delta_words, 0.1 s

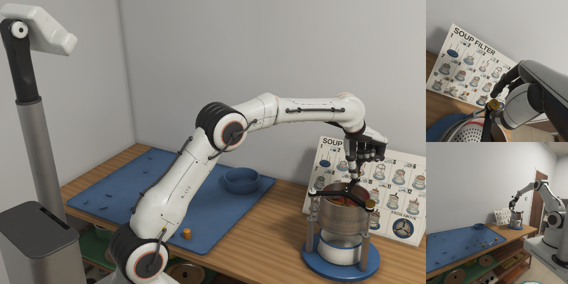R 433 758 1359, 0 100 0, 70 0 71, 14, tips 12 41 177, 31 90 178, 10 64 99, -14 59 88, -31 58 79. Base. Camera 1036, -2 42 91, 100 4 0

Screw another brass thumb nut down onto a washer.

R right 0 close 12t490509499i509491499m500500500r500500499l500500500 B500500500
